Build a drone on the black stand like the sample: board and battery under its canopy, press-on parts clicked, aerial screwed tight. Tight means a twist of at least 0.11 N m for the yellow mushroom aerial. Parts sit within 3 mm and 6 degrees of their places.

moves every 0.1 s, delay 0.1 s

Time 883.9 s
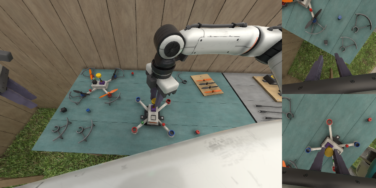C553 R517596310500600499542499409031e592531313 L380593308500600500558500419041e367534234

R499498501
R500499501501499501511
R500499500
R500499501500500500500
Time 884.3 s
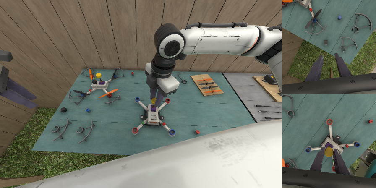C553 R517596310500600499546500411031e592531313 L380593308500600500558500419041e367534234

hold
hold
R500500499
hold
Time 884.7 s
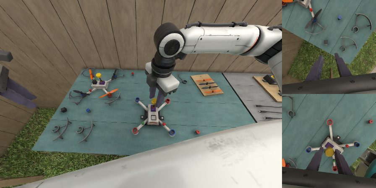C553 R517596310500600499546499411042e592531313 L380593308500600500558500419041e367534234

hold
hold
R500500500500500500503
hold
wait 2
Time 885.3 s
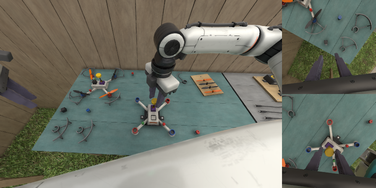C553 R517596310500600499546499411045e592531313 L380593308500600500558500419041e367534234

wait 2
R500488500 L505508506500501500500
R502476502500498500500 L510518513
R513471512500493500500 L512530516500502500500
R527473523500488500500 L513538517500503500500
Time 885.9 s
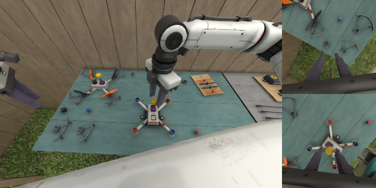C553 R517591311500600499547499412045e592529312 L382596310500600500558500418041e368535237

R538480532500484500500e529495483 L510541513
R544488537500483500500e530499481 L506539508500501501500
R546492540501482500500e528503481 L503531504501501500500
R546493540501482499500e522504484 L502521502501501500500
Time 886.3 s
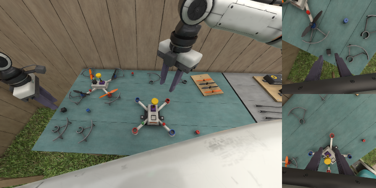C553 R532582323499600499565500424045e604527305 L386614316500600499555499417041e370540243

R546494540500482499500e516501487 L500510500
R545494540501482499500
R541498536501483499500
R534503530501484499500 L500500500
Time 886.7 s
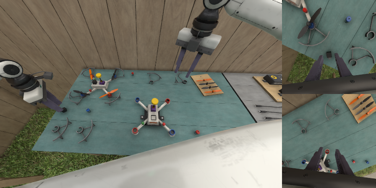C553 R552579341499600499583500444045e612528299 L387619316500600500554500416041e370542243

R522510520501489499500
R511514510501494499500
R504511503
hold
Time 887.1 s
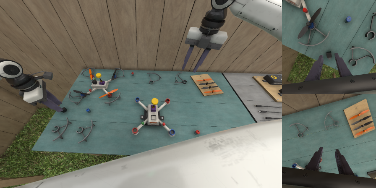C553 R563582350500600500591500458045e614530297 L386619316500600500554500416041e370542243

hold
hold
L499506499
L499513499
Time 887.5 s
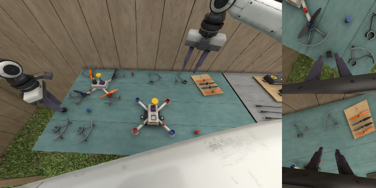C553 R563583350501600500591500459045e614531297 L387619316500600500554500416041e370542243

L499516499
L500515500
L500513500
L500511500e501500503
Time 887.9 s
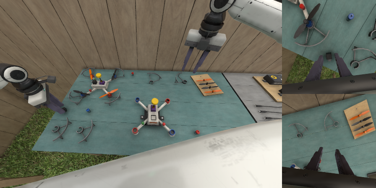C553 R563583350501600500591500459045e614531297 L386625316500600500554500416041e371544244

hold
hold
hold
L500500500500500500467
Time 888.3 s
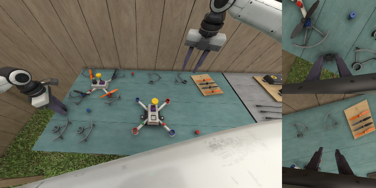C553 R563583350501600500591500459045e614531297 L386628316500600500554500416041e371544244

hold
hold
hold
hold
hold
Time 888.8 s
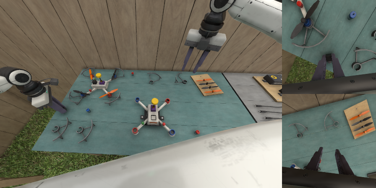C553 R563583350501600500591500459045e614531297 L386628316500600500554500416019e371544244

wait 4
L503489499
L509478499500498500500
L525475497500494500500
L541480494500490500500
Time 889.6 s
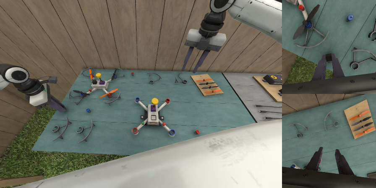C553 R563583350501600500591500459045e614531297 L388624316500600500555500417018e371543244

L553485492500488500500
L558489492499488499500
L560491492499488499500e510496522
L560491492500487499500
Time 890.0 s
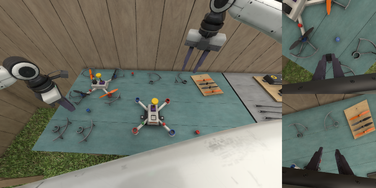C553 R563583350501600500591500459045e614531297 L409616313499600500568501427018e372542248

L560491491500487499500
L560491491499488499500
L560491491499488500500
L560491491500488500500
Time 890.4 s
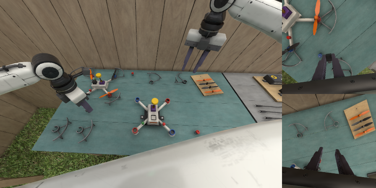C553 R563583350501600500591500459045e614531297 L436612309500600500581500441018e379541260

L560491492500488499500e533498535
L559491492500488499500e537498534
L560491492500487499500e539497532
L560491492500487499500
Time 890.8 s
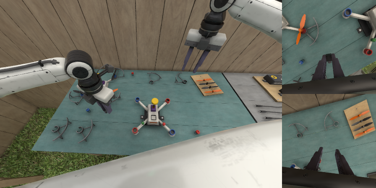C553 R563583350501600500591499459045e614531297 L462608305499600500590501456018e394541275

L559491492500488499500
L560491492500488499500
L560491491500488499500
L559491491500488500500
